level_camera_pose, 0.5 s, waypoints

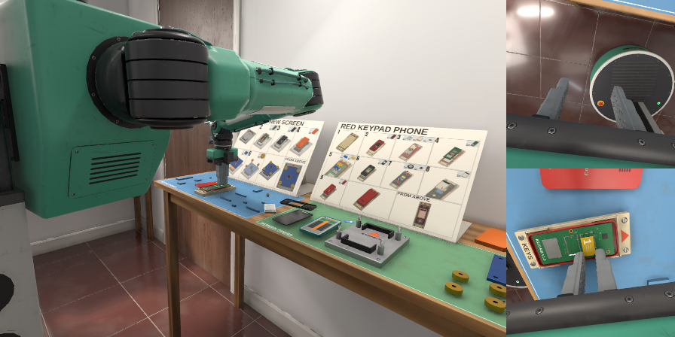R -106 265 1013, 0 100 0, 71 0 70, 14. L -369 218 966, 0 100 -1, 70 0 -72, 56. Base. Camera 305, 1 21 98, 100 -3 0
R473566503500600500571500570014 L408554492500600499570500428056 B500500500

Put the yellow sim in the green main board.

R473569503499600500571500571012
